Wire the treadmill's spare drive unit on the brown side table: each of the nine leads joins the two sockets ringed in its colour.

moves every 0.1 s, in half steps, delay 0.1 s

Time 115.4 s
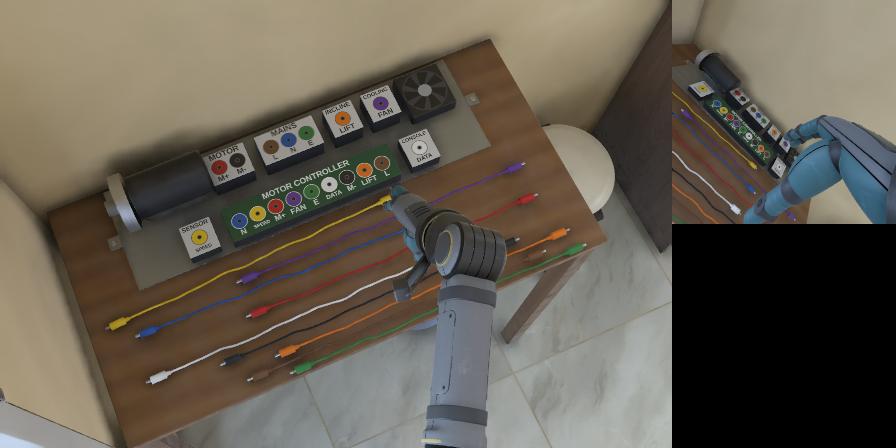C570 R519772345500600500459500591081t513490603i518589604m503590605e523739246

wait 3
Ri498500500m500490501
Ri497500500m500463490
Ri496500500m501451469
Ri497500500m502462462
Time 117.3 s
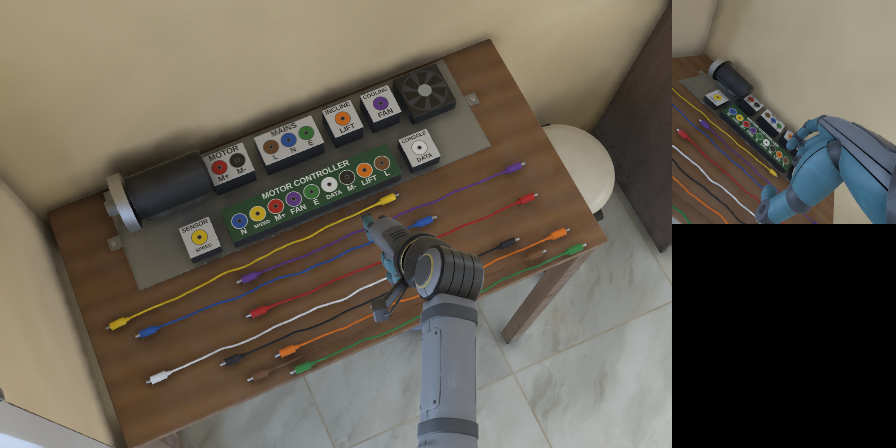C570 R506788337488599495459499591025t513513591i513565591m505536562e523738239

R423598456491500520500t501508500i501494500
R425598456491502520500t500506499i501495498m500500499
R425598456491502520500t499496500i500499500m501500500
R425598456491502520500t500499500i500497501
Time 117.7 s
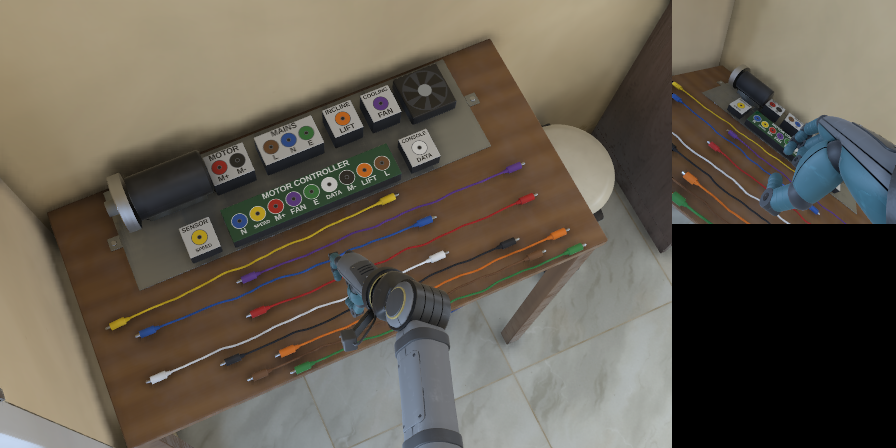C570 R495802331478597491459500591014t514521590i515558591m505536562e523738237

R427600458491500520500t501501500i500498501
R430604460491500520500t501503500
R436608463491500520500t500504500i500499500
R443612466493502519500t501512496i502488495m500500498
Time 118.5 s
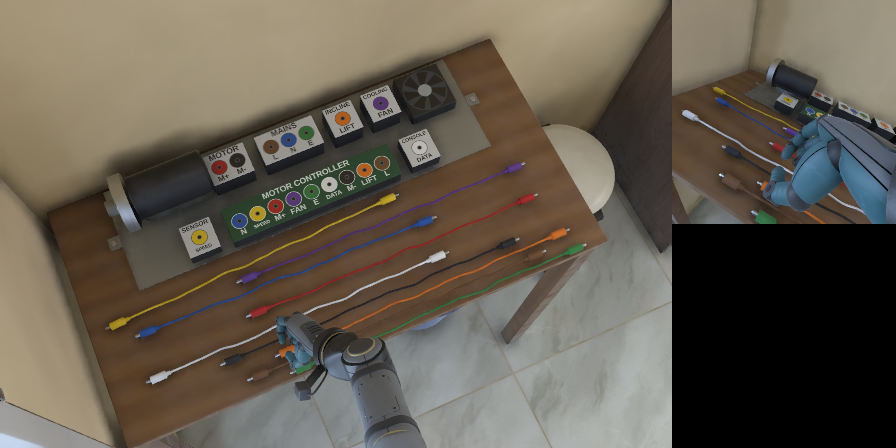C570 R473837318458589481460501592008t515524590i515554591m505536562e517741253

R480562489
R489538494
R496516499500502502500
hold
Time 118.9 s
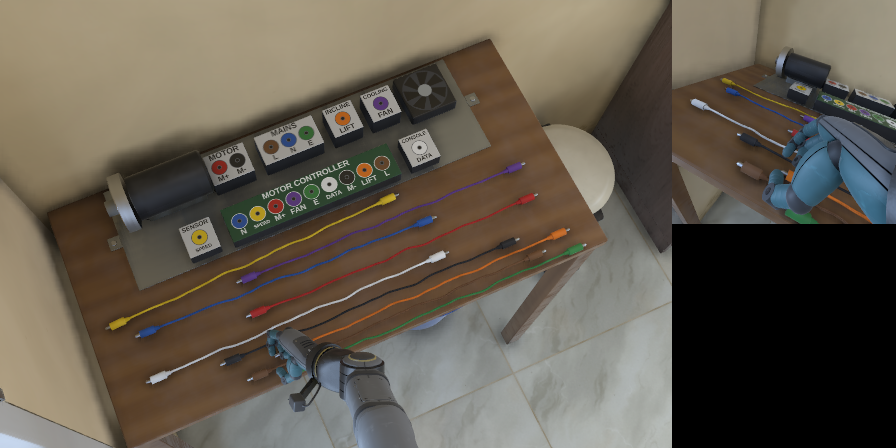C570 R470847316455587480460500591010t514523591i515556591m505536562e515744259

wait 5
R500498502
hold
hold
hold
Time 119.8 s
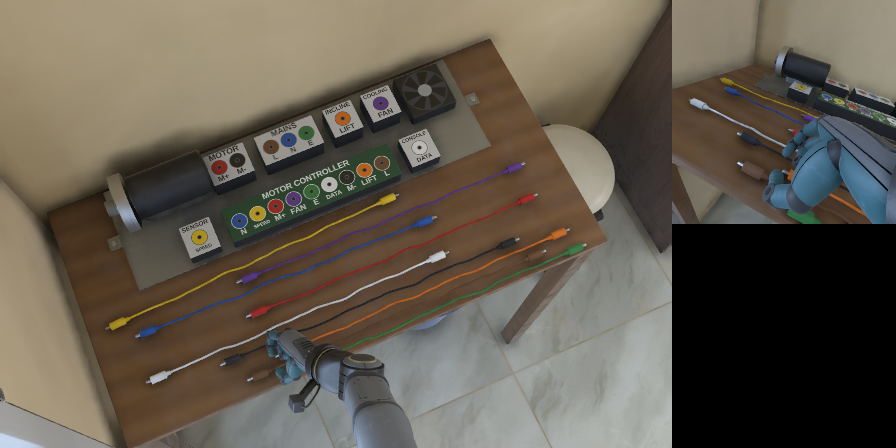C570 R470847316454587480460500592010t514523591i515556591m505536562e515744259

R485512494
R470524488
R464538485
R468546486
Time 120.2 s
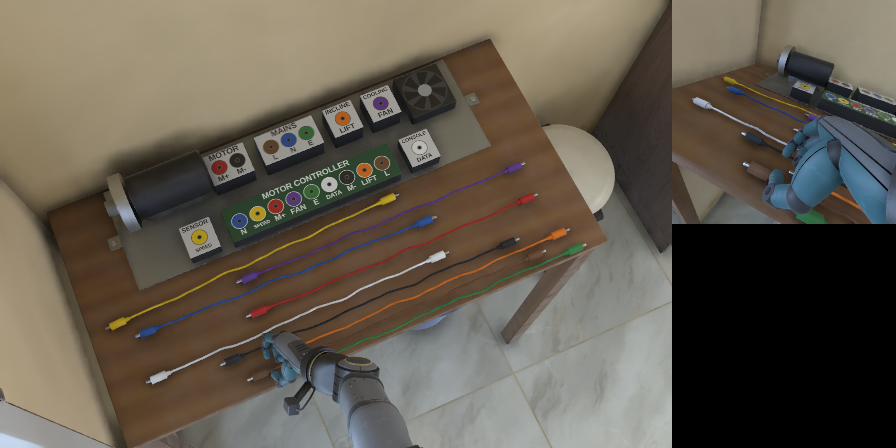C570 R465851314454587480460500592010t514523591i515556591m505536562e513745261

R481544493
R492538497
R500524500
hold
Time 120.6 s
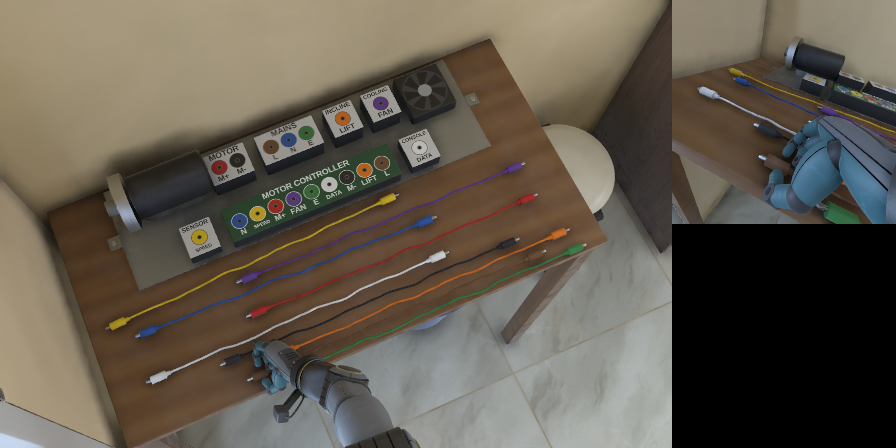C570 R464857314454587480460500592010t514523591i515556591m505536562e509748266

R500504500
hold
Rt499500500
Rm501501500
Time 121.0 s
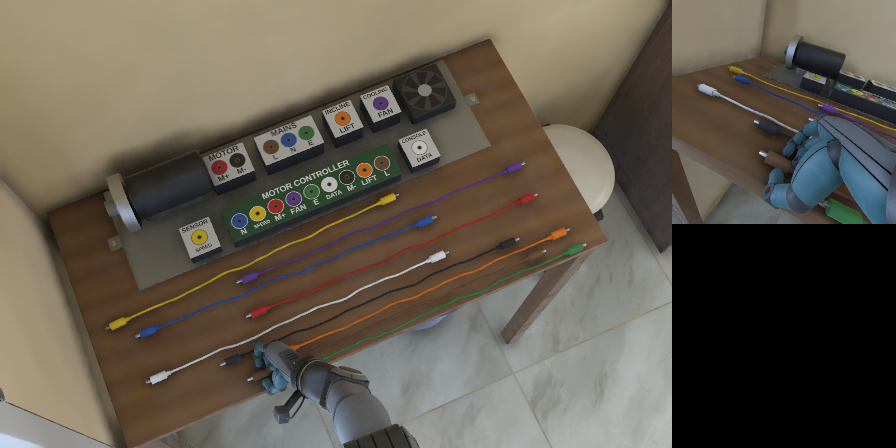C570 R464857314454587480460500592010t515523590i515556591m505536562e509748266

R500502500t500505500i501495500
R500500500
hold
Ri500495500
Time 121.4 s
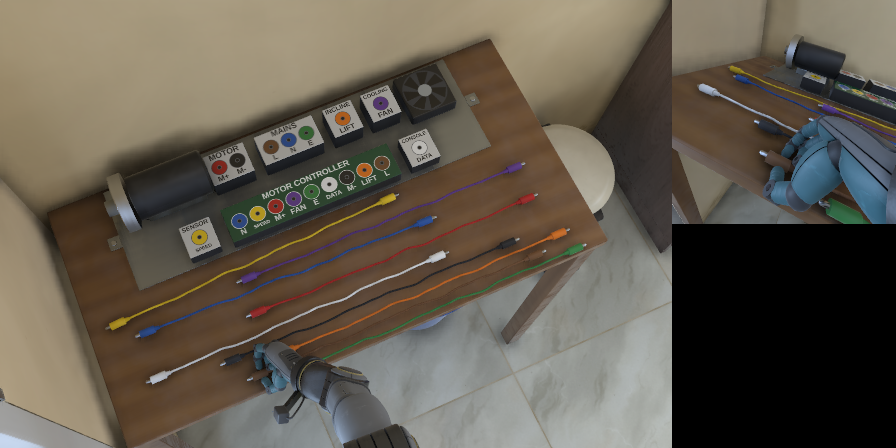C570 R464857313454587480460500592004t515527590i515551591m506537562e509748266

Rt499498500
Rt499499499i500499499
Rt500504497i501495497m499500498
Rt501510495i502492495m499500497
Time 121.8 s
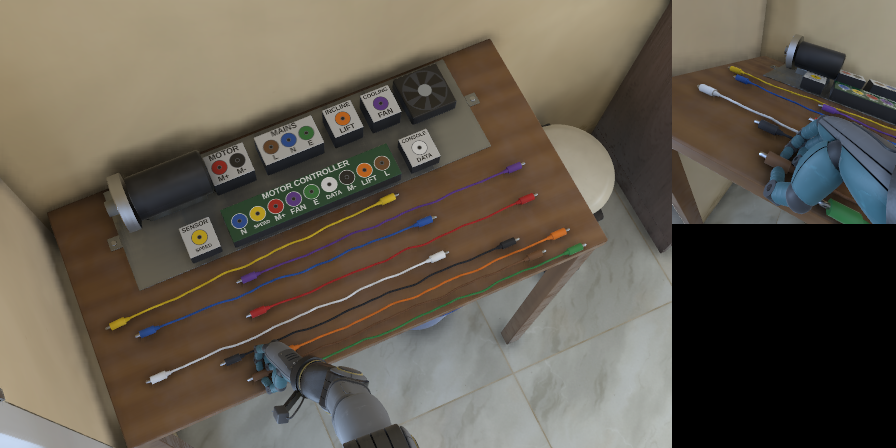C570 R464857313454587480460500592004t515526590i515549591m506537562e509748266

R500490502t501509496
R501474506t501506498i501495498m500500497
R502454516501498494500t501504500i500496499
R505436532504494483500m500500497
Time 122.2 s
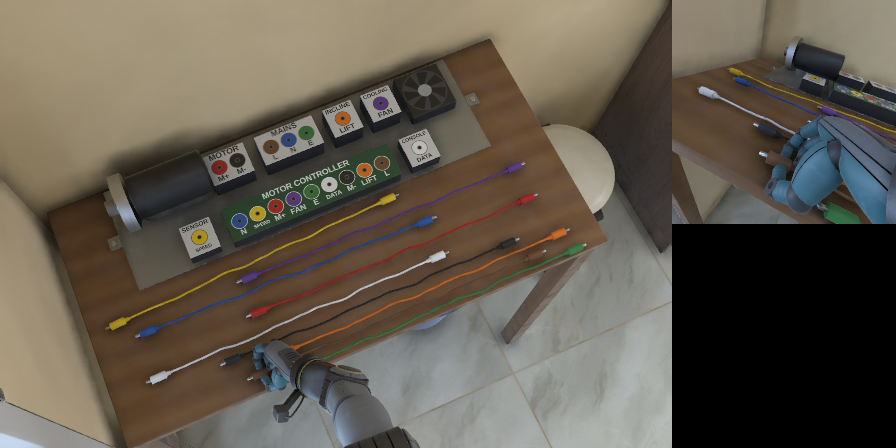C570 R464854314455587480460500592002t515528589i516548591m505537558e511747264

R509422551506492473500
R512412573511490464500t501506498i501494498m500500498
R515406591514488460500t500506498m500500498
R518404598516488457500
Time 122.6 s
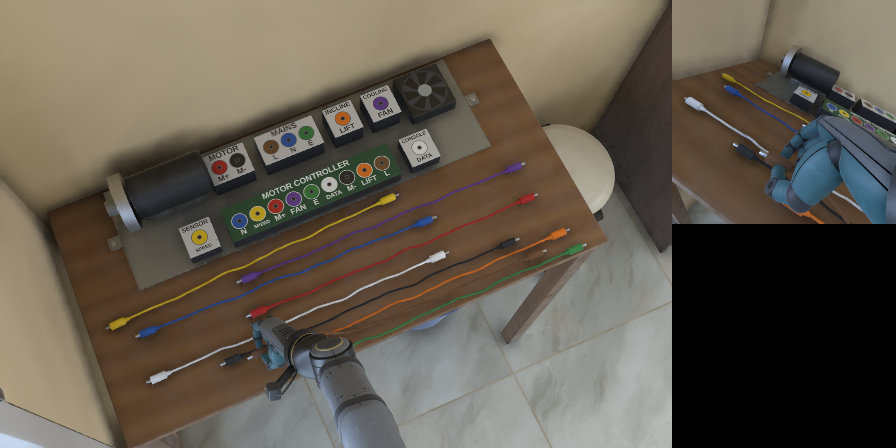C570 R466839326475595483454503589002t515528590i516548592m505537555e513743257

R527408601516488455500i501493496m500500498
R541414599518486455500t501508497i501492496
R560428596520486455500t501509496i501491495m500501498
R580444592520484457500t502510495i502490494
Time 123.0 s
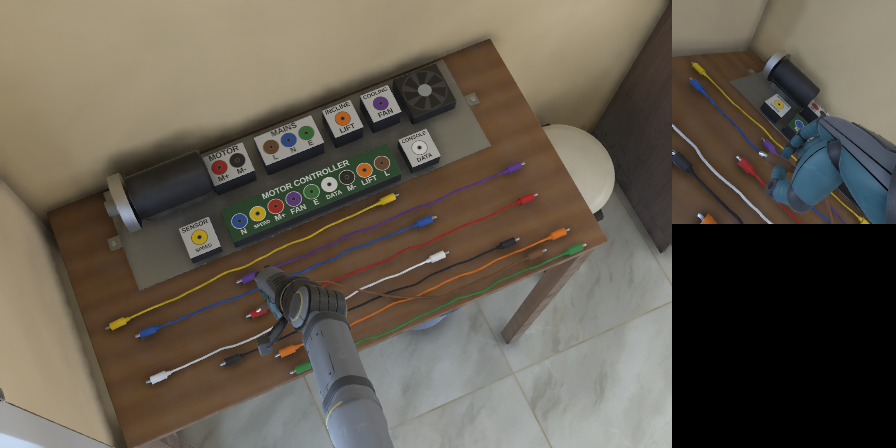C570 R472826341497600491449506586002t515528590i515548592m505537553e509744257

R595460583523484460500t502511494
R608474575523482462500t502512494i502488493
R613482571525482464500
R615486570527484464500e509508519
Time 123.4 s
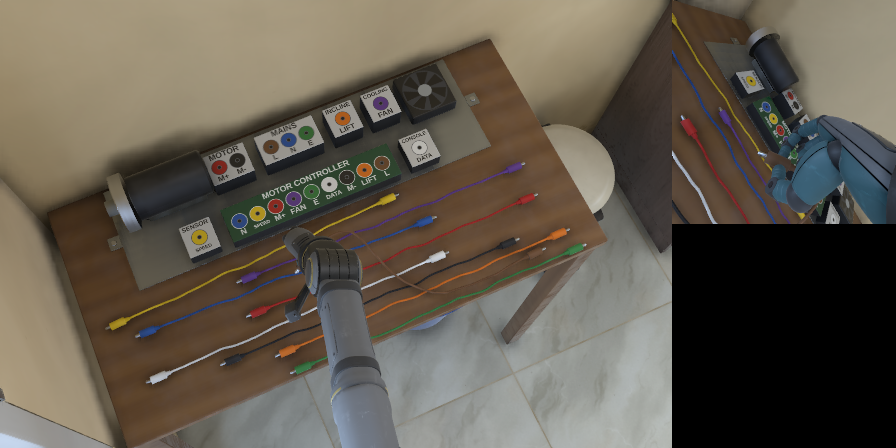C570 R489821355519598505442507581002t515528590i517548592m505538552e509745261

R615486568529484465500e511508519
R617486568531484465500
R615488570532484467500
R612488575534484467500
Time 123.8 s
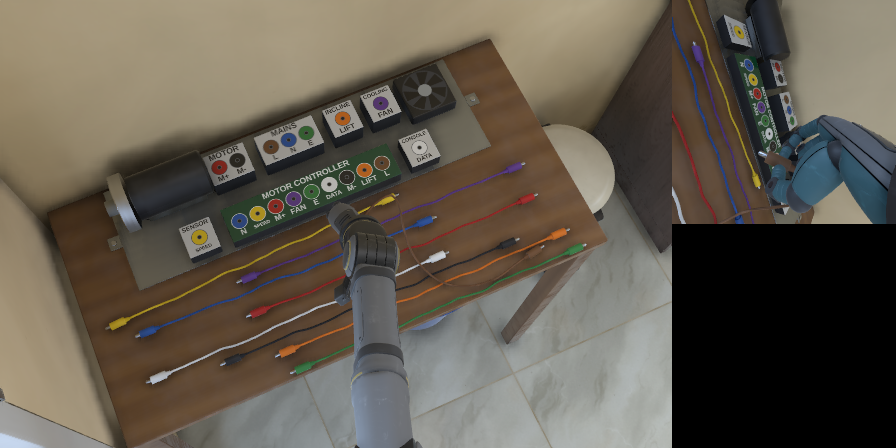C570 R509818367536590524436506577002t515528590i517548592m505538552e512747264

R595492585534486469500
R569498601536486469500
R533504617536488471500
R496512624536488471500
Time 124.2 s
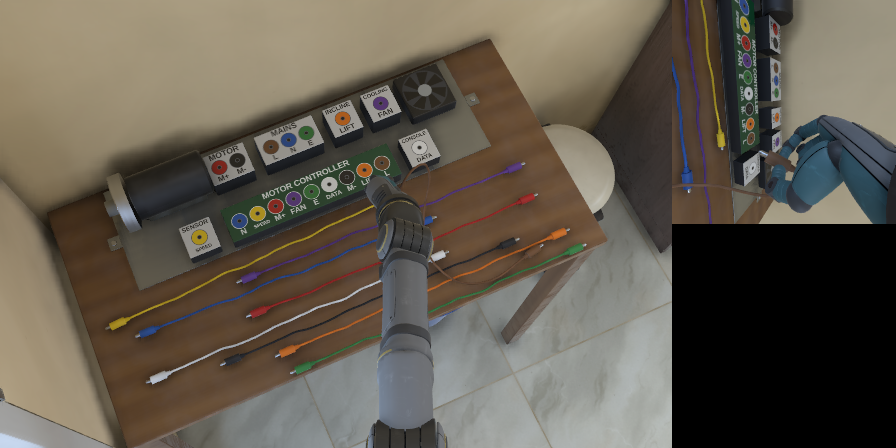C570 R522817384548576544431503572002t515528590i517548592m505538552e517752273

R469528620538488470500
R455550608538488472500
R458572585539490474500
R468586557535492477500
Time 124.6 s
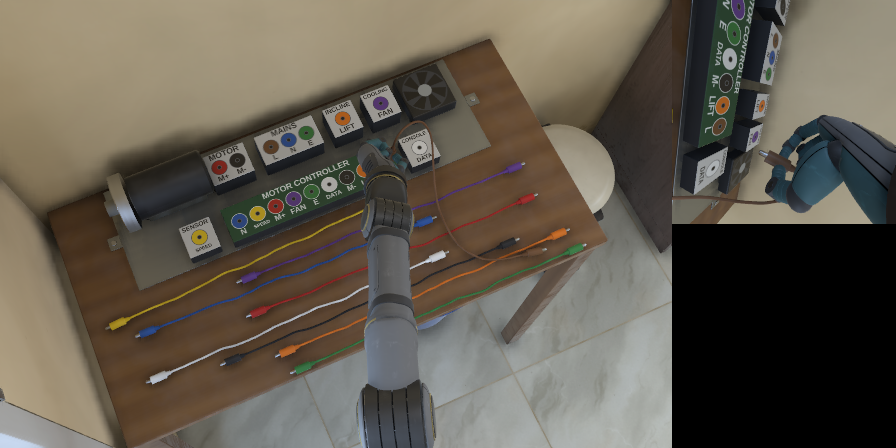C570 R517823403556556561427500568002t515528590i517548592m505538552e513765285

R480588531526494482500
R490580514
R497558505507498495500t503510496i501490494
R498534500t503506498i500493496
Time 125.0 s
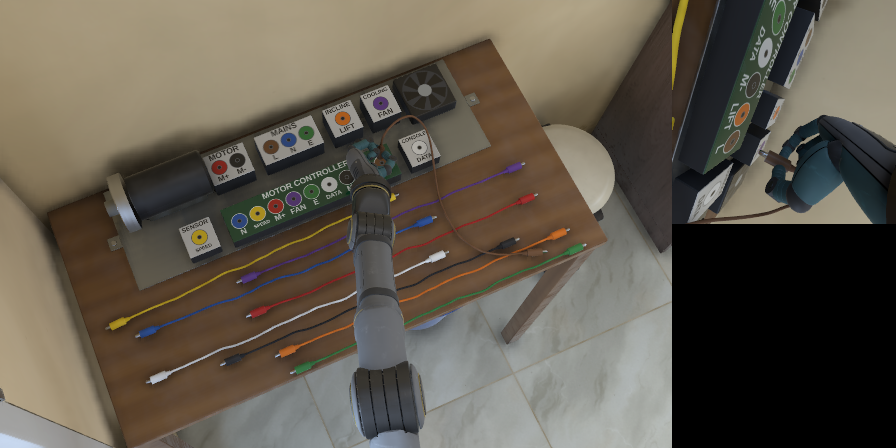C570 R515836407559544568425498566002t515528590i517548592m505538552e512775291

Rt502505498i500495497
hold
hold
hold
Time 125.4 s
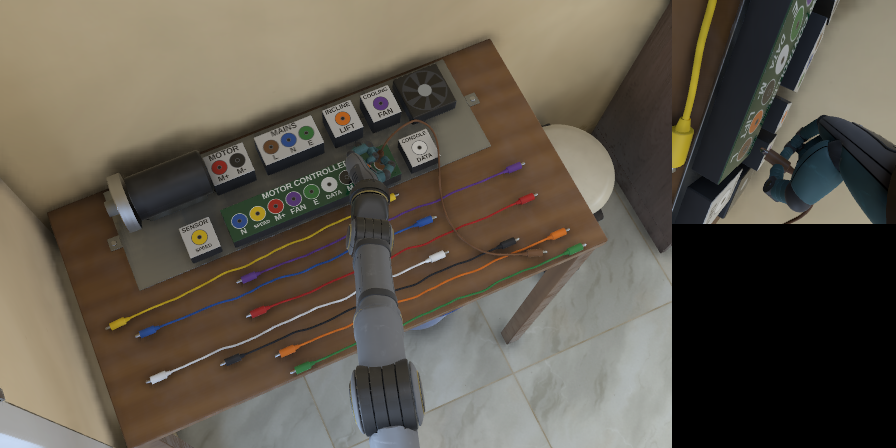C570 R515838407559544568425498566003t517528591i516548592m505538552e512776291

hold
hold
hold
R505504503498500498500
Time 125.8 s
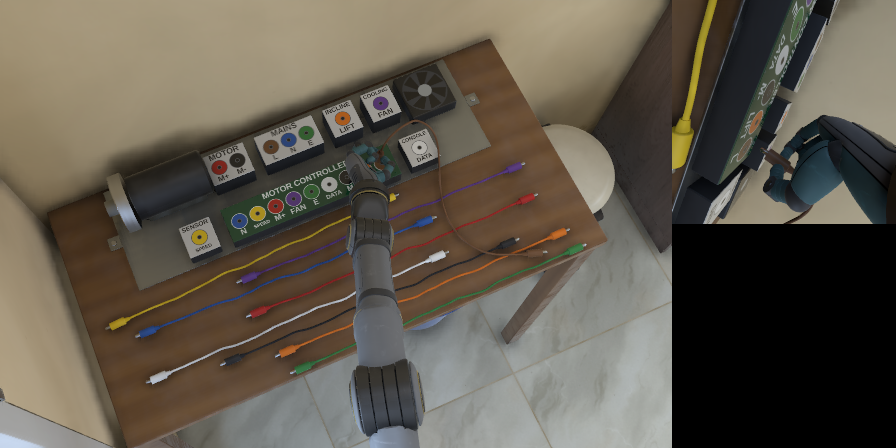C570 R515838407559544568425498566003t517528590i516548592m505538552e512776291

R507508507495500497500
R512512510495500495500
R512514510495500495500
R509514507
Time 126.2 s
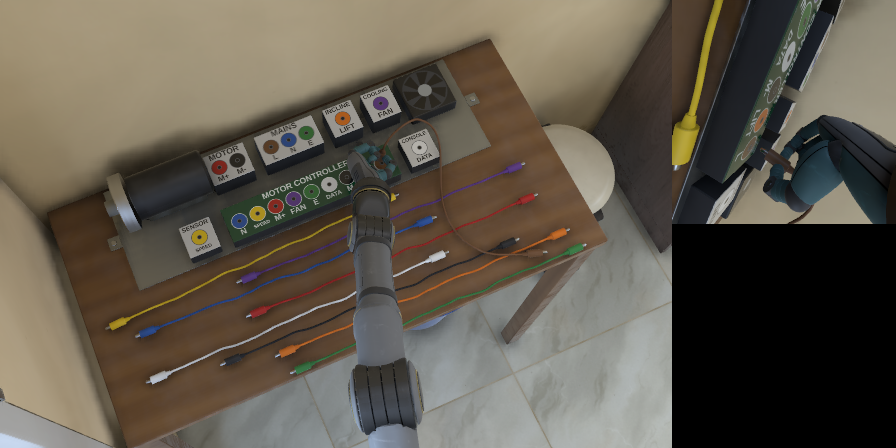C570 R516840408560544567425501566003t517528590i516548592m505538552e512778292

R505514503498500498500
R502514500
R502512500
R500508498
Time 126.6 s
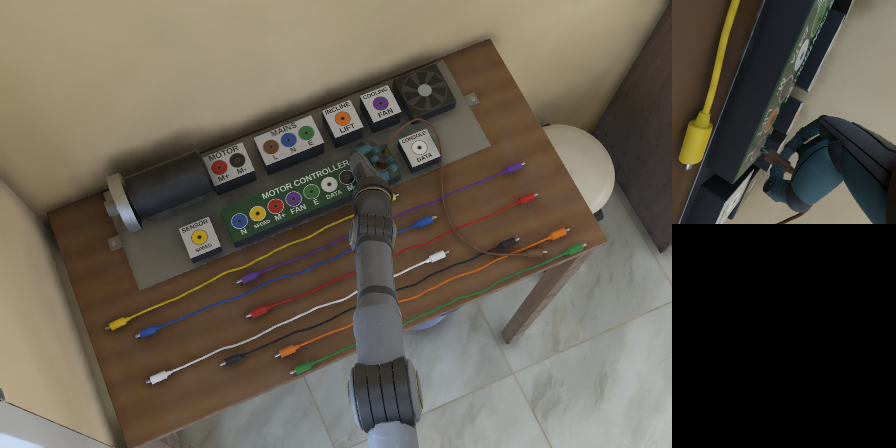C570 R517842409560544567425503566003t517528590i516548592m505538552e512780293

R498506498
R495506497
R495508497t500506498i501494497
Rt500508497i501493496
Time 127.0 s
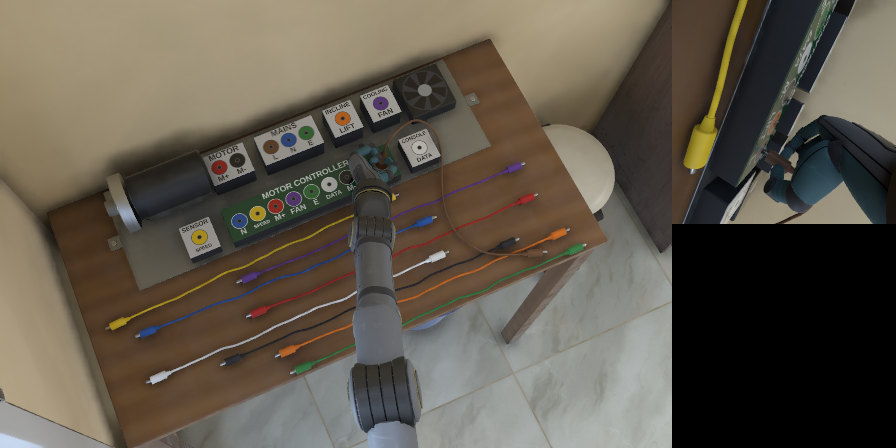C570 R516843408560544567425503566003t516528590i516548592m505538552e511780293

Rt501509496i502491495
Rt502510495i502490494
R502504498t502511495i502489493
Rt502512494i501488492
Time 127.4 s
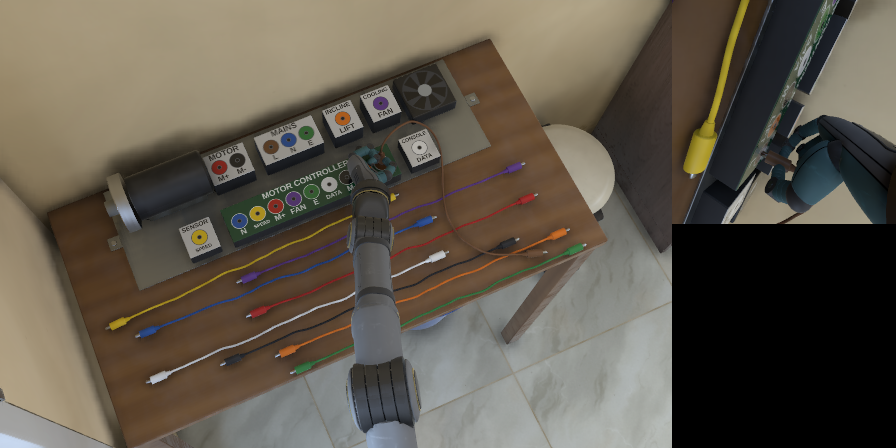C570 R516843408560544567425502566002t515528590i517548591m505538552e511780293

Rt502512495i501488493
hold
hold
R502504500500500502500t503519489i503482487m500499501
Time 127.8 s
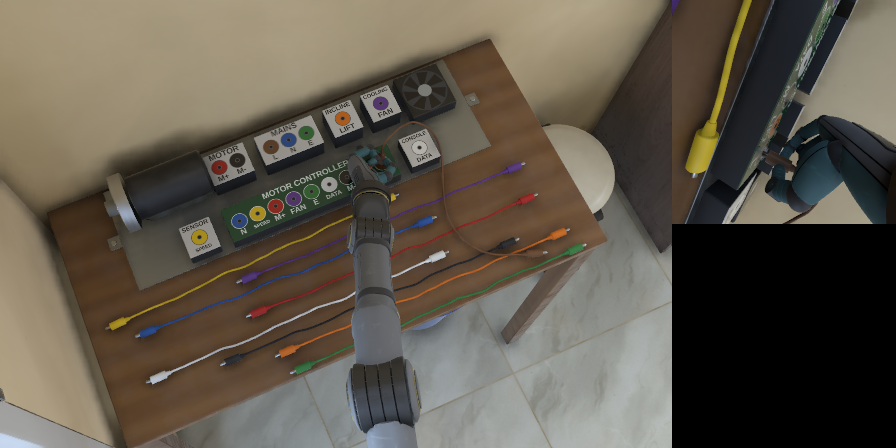C570 R516843408560544567425502566002t515529590i516548591m505538552e511780293

R504504499503500504500t504527481i505476478
R504510497505500505500t505527480i506475477
R504514497507500507500
R504520497507500509500
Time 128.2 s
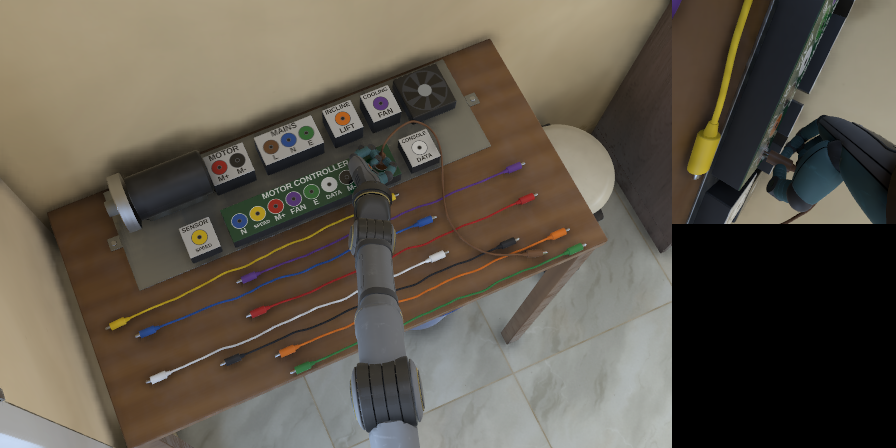C570 R517843408559543568425498566000t514530590i515548591m505537553e513780293

R504524499507500509500m500501499e527512508
R504526499505500509500e525512506
R504526499505500507500
R502522500
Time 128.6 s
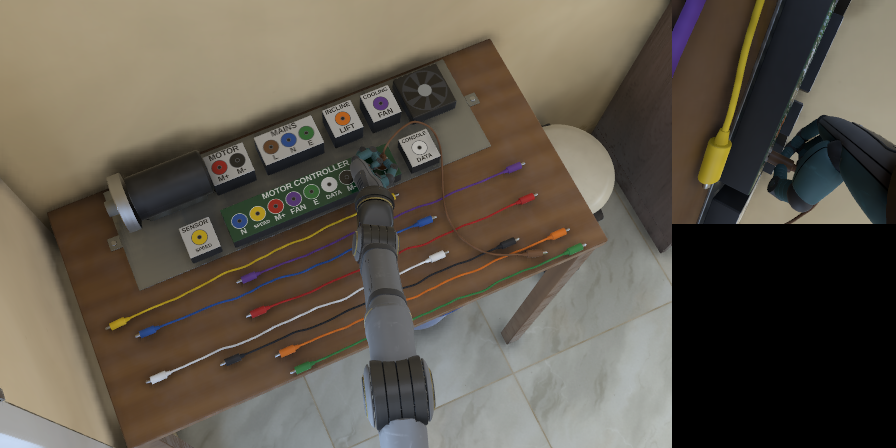C570 R517845408557543570425492566000t514531590i515549591m505538552e516781294

R500520500
hold
hold
R500506500493500497500t506521486i505479484
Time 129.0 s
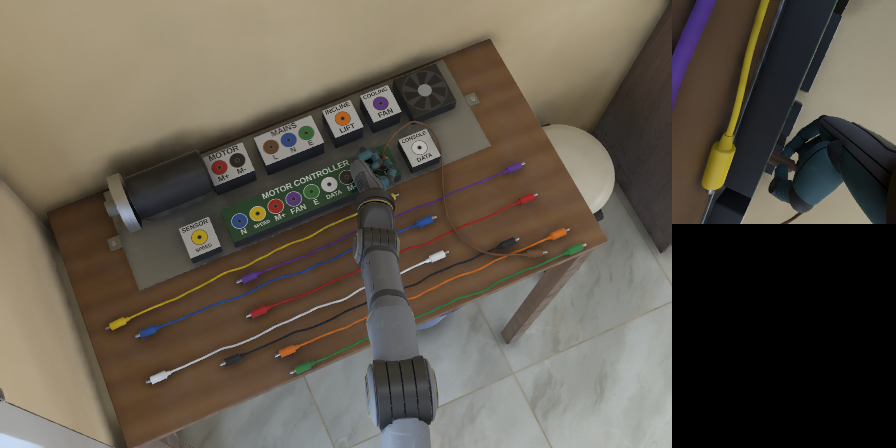C570 R517845408556543571425490566000t513531589i515549591m505538552e517781294

R500496500491500493500t502508496i502491496
R500492500489500492500t500499500i500499500
R498490500493500491500t500499500i500501500
R495476495t499499499i499501499
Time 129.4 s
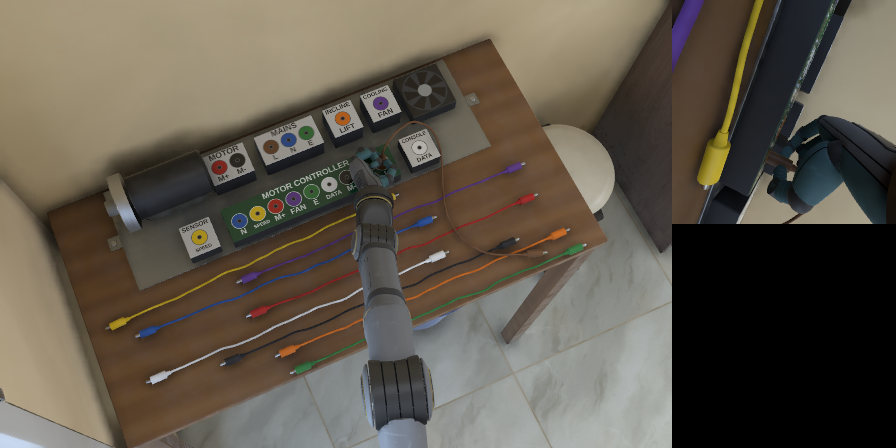C570 R516845408558545568425496566003t513528590i515550592m505538552e515780293

R490456487498500498500t499499499i499502499
R482434476497500505500t499495500i499505499m500499502
R477422469495502511500t500495500i499505500m500499505
R475414465491506522500t501496501m500498506
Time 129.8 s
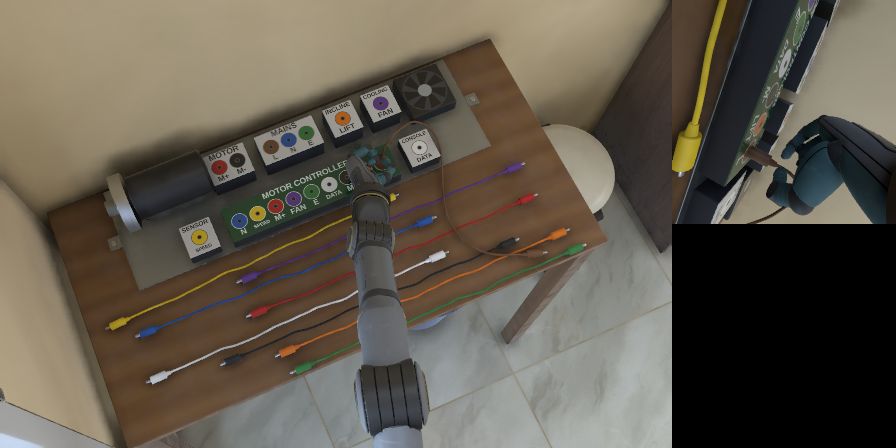C570 R514836405557546568425497566009t512524590i515554591m505537554e513772289

R477414463488510532500m500499506
R475424451484510541500t502500500m500500505
R475440439482510543500t501500500
R471460425480508543500
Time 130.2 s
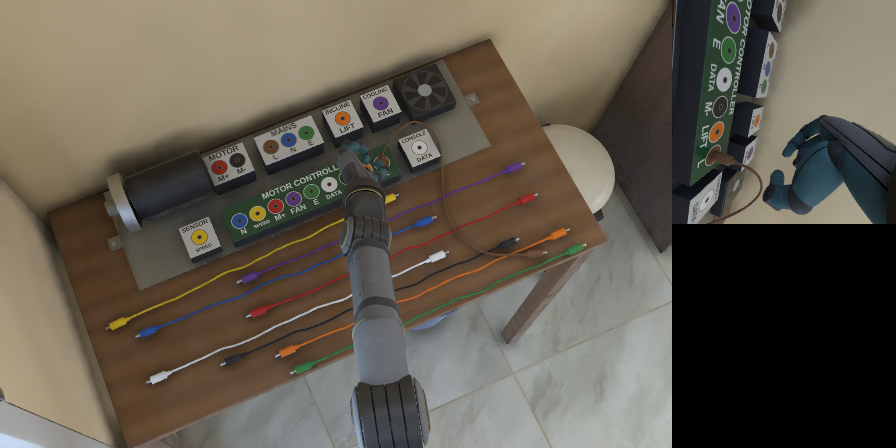C570 R510823397550562560430487571010t514523590i514556591m505536561e513760281

R468474420480508543500m500500501
R466488416478508542500m500500501
R463494414476506542500
R463498414473506540500
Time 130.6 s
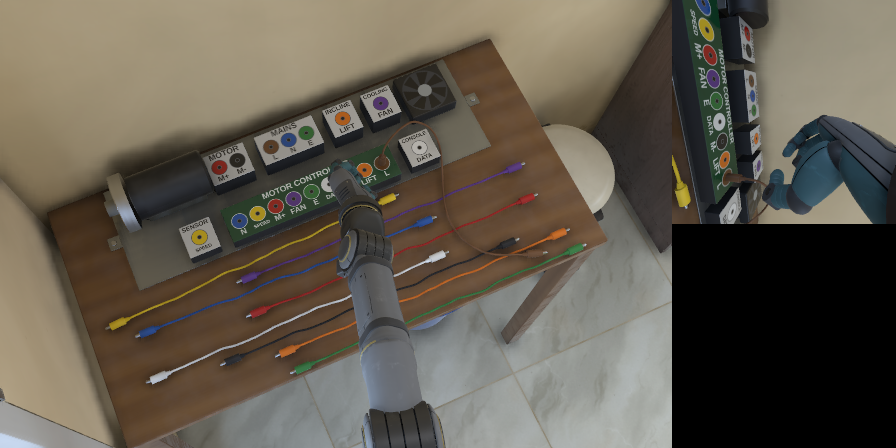C570 R503821383535579550438480576010t514523590i514556591m505536562e516751272

R465498414471504540500
R465500414469504539500
R465500414469504537500
R465500414467504535500
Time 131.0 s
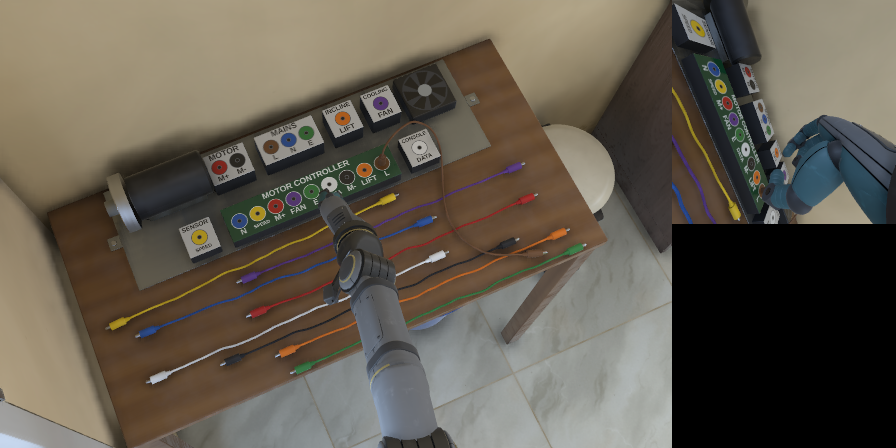C570 R497821368517592535444480580010t514523590i514556591m505536562e519745264

R465500414467504535500
R465502414464504533500
R466504416464504533500
R466510416464504531500
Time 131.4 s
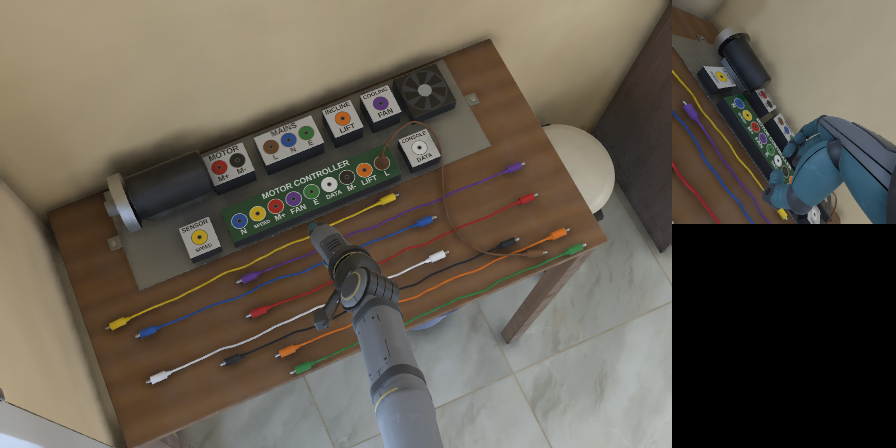C570 R490821353499599516450485585010t514523590i514556591m505536562e520742256

R466518418462506532500
R467534424462506530500
R470548430462506530500
R475562441462506530500
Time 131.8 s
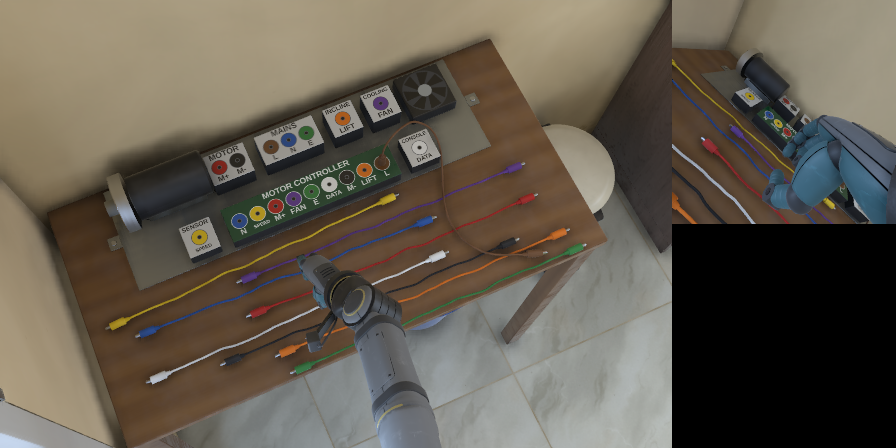C570 R484826339481598496454495589010t514523590i514556591m505536562e521741254

R481572452462506528500e499514538
R484576462460508528500
R488574469461508526500
R490570473471506520500
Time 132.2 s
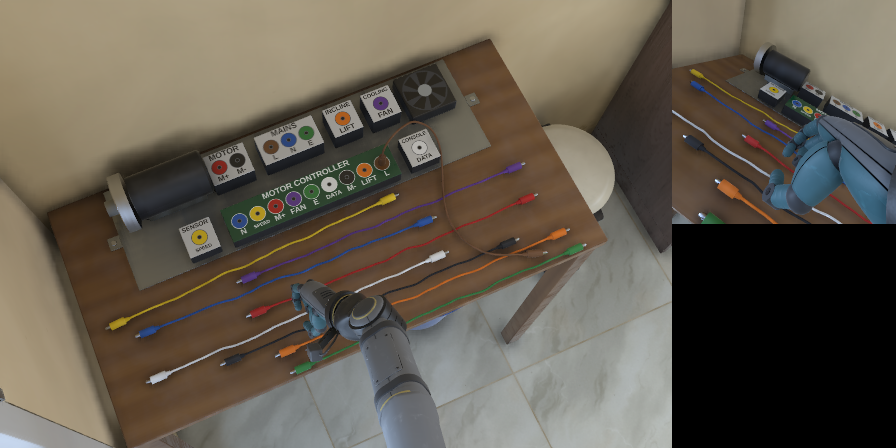C570 R481839330464589473458510590010t514523590i514556591m505536562e521744261

R493564479482504515500
R494544485491502507500
R497524492
hold
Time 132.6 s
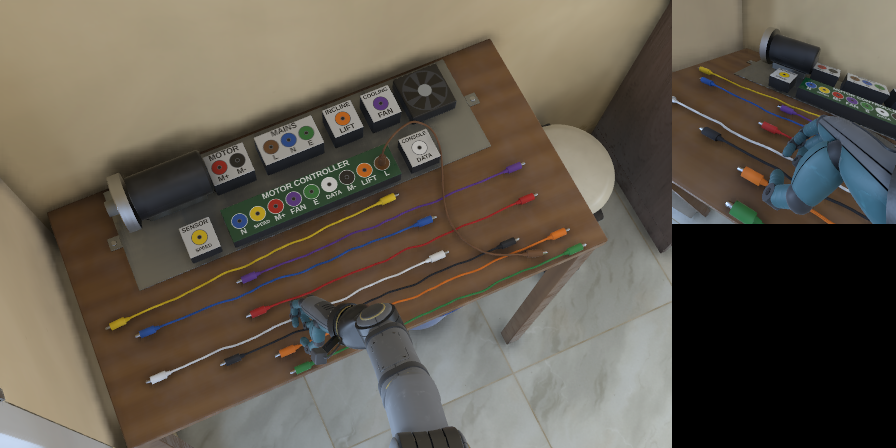C570 R479846327459586468459514590010t514523590i514556591m505536562e522747267

hold
hold
R489512492502492502500t500502500i500498500
R477524481507482503500t501507498i501494498m500500499
R473540478509476505500t500502500i500498500m500500501
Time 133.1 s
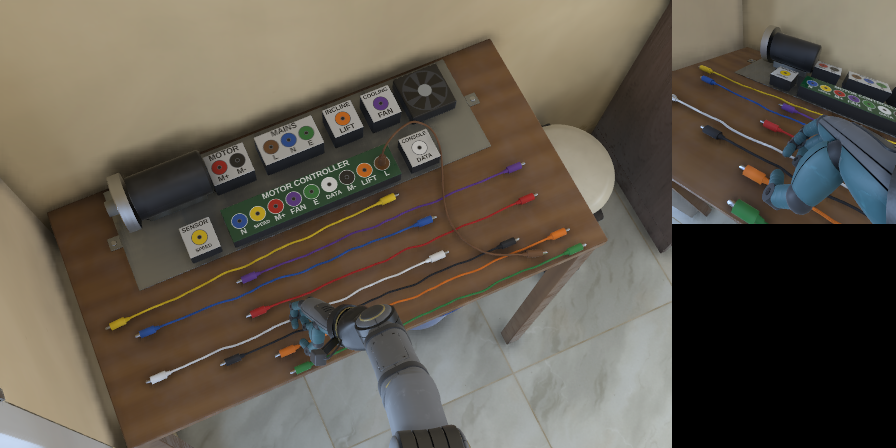C570 R479847327460586468457513589009t514524590i514555591m505536562e522748268

R477546481509474507500t501507497i501493497m500500499
R486544488507480505500t502515493i503486493m500500498
R493538495t500499500i500498500m500501500
R498524498t499493503i499506503m500500501
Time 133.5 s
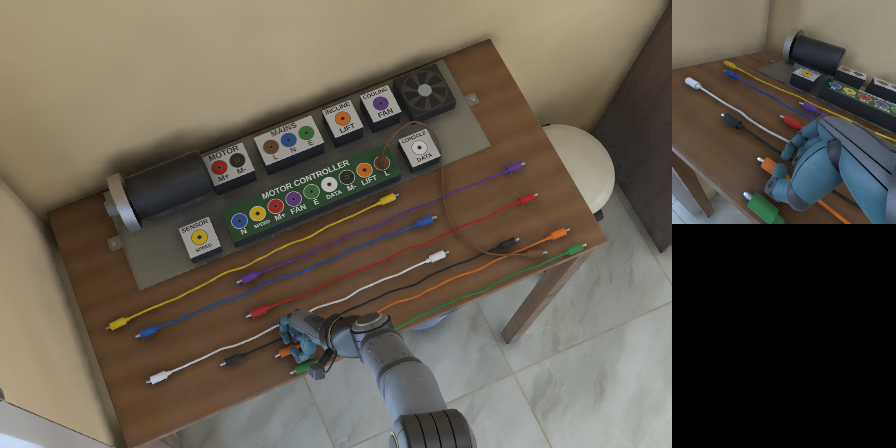C570 R475855323462586467445508583000t516534586i516545587m505536561e524752274

Rm500500502
Rt497491505
Rt496491506
Rt496491506
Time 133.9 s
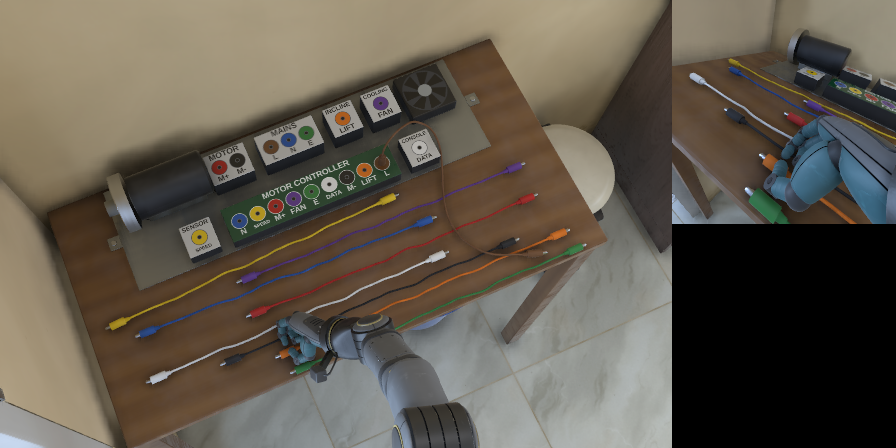C570 R475855323462586467444507583003t517529586i515553591m505536562e524752274

Rt495491506
Rt495491506
Rt494493506
hold
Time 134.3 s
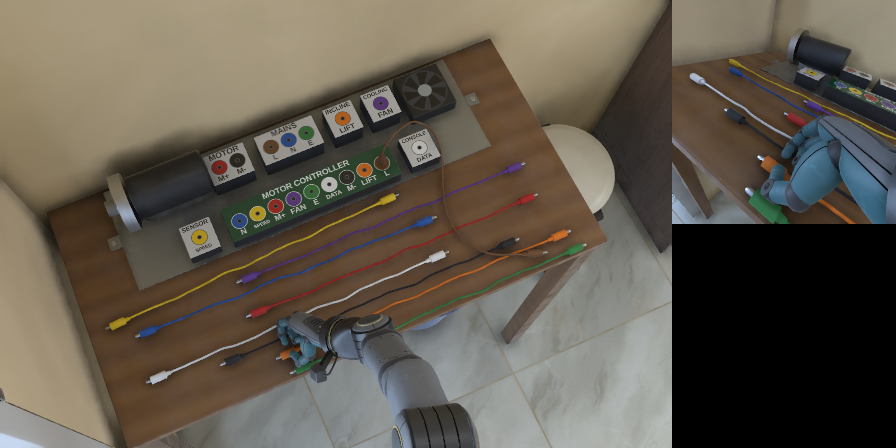C570 R475856323462586467444507583010t516522590i515553591m505536562e524752274

Rt494498503
Rt494500502
Rt494501501
R502506500t494500499i499503500
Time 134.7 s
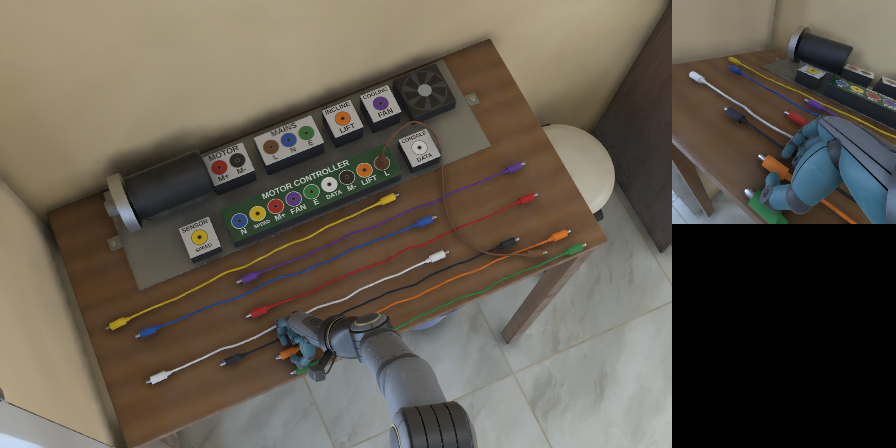C570 R475856323462586466444508583012t515520594i515553591m505536562e524752274

R502498500500504502500t494500498
R500486502500510500500t495501498
R502482498498522500500t495501498
R505480493496530499500t498501498
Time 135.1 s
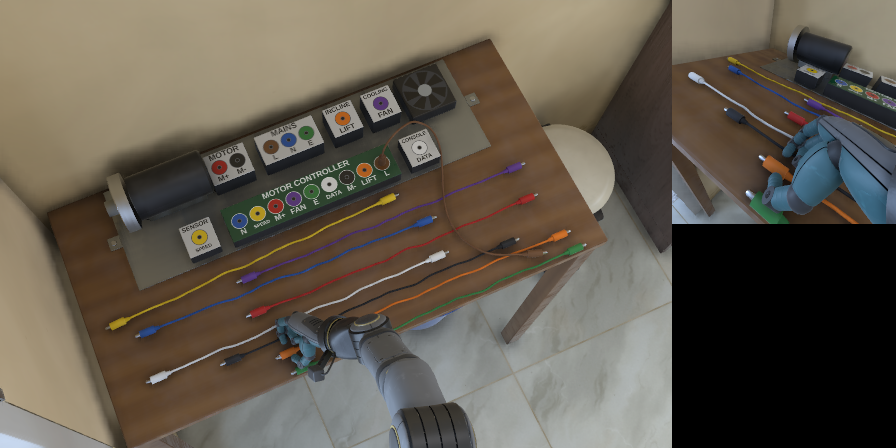C570 R475855323462586467447509584012t511521592i514556591m505536562e523751272

R507486491496528499500t503501499
Rt504501499
hold
Rt502501500
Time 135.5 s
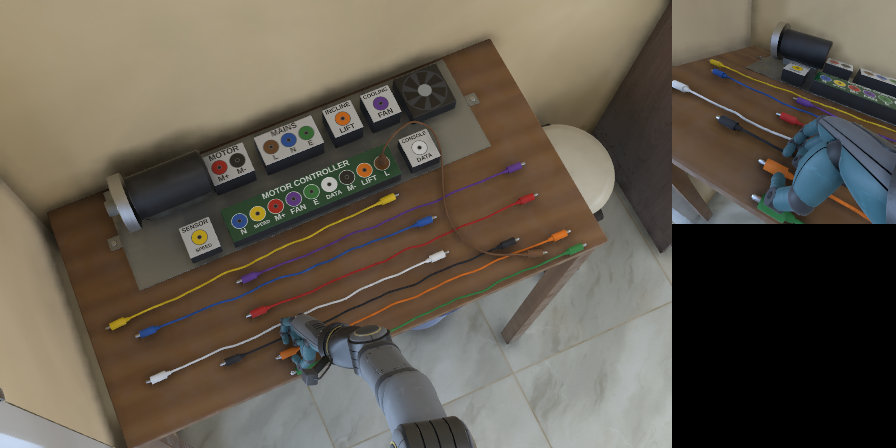C570 R475853322458586471459511591011t513522591i514556591m505536562e523748269

hold
hold
R500506502
R500514500
R500518500
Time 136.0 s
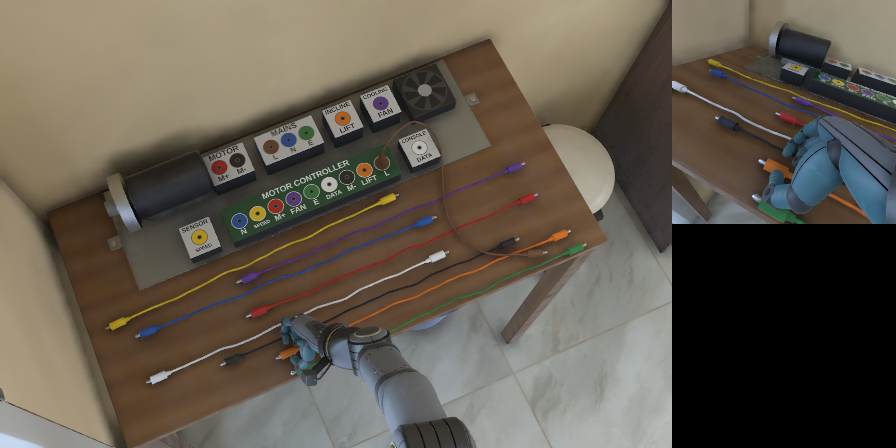C570 R475854322458586471459511591011t514523591i514556591m505536562e523749270

R500516500
hold
hold
R500502502
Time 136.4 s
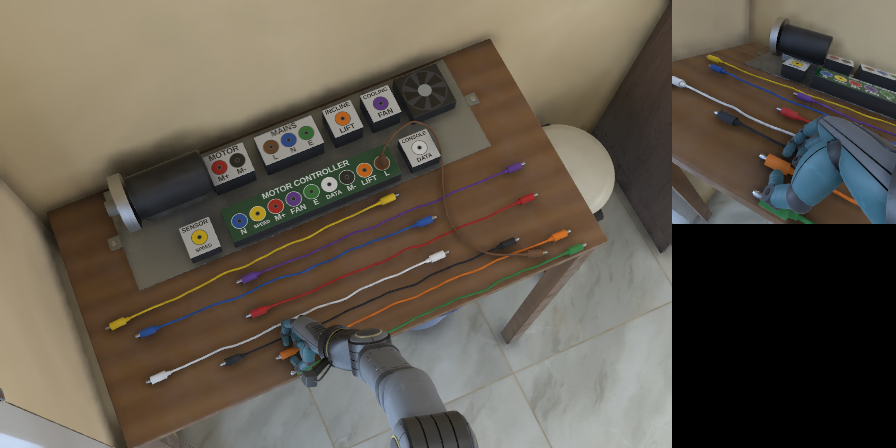C570 R475856322458586471459511591011t515523591i514556591m505536562e524750271

hold
hold
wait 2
R500502500t500505500i501495501
R500504500
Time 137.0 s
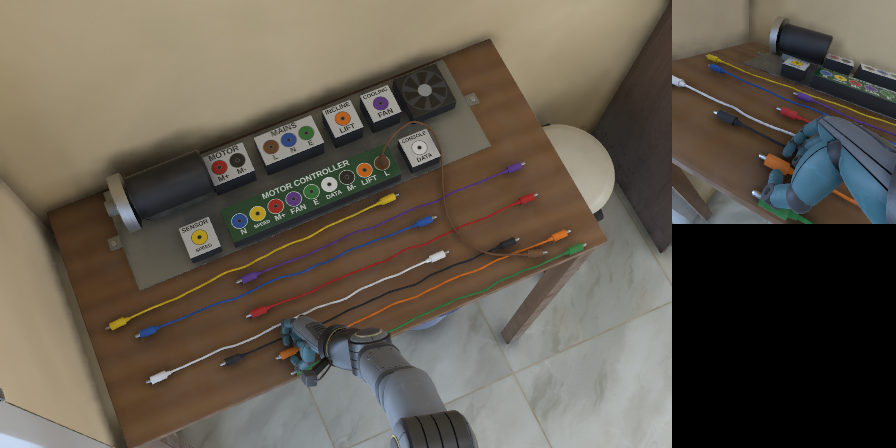C570 R475856322458586471459511591011t515523591i514556591m505536562e524750271

Ri501495500
Ri500494500
Rt499502500i500494500
Ri501495500
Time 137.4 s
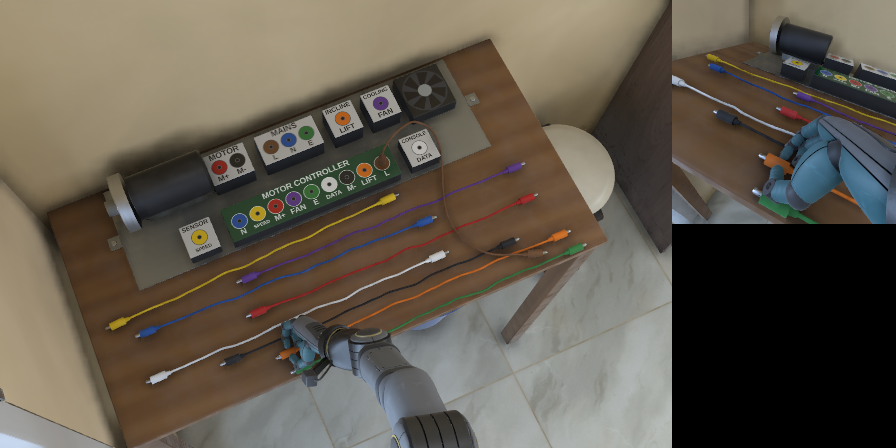C570 R475856322458586471459511591002t516528591i515549592m505536562e524750271

Rt499499499i500498498
Rt499502498i501497497m500500498
R496500499t500505496i501495496m500500497
R492498497t500506497
